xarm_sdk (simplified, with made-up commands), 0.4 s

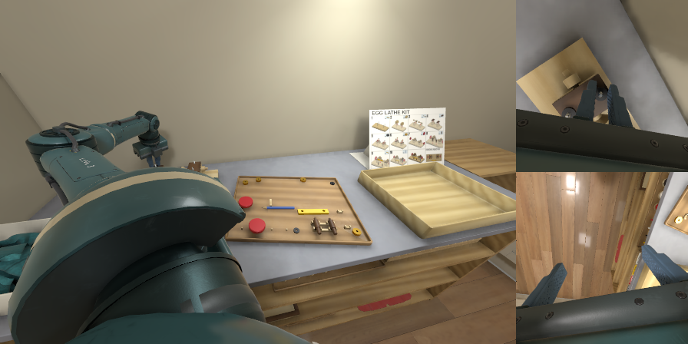R 479 -95 334, 0 0 -100, 0 100 0, 110. L 43 843 105, -14 31 -94, 92 39 0, 18. Base. Head 57 34. Camera 77 74 493, 45 69 -57, 84 -54 0
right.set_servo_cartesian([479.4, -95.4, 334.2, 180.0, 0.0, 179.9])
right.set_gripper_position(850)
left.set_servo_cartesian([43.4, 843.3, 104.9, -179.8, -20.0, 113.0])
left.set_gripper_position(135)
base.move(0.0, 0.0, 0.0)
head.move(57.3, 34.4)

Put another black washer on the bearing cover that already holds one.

left.set_servo_cartesian([43.4, 843.2, 105.9, -179.8, -20.0, 113.0])
left.set_gripper_position(259)
base.move(0.1, 0.0, 0.0)
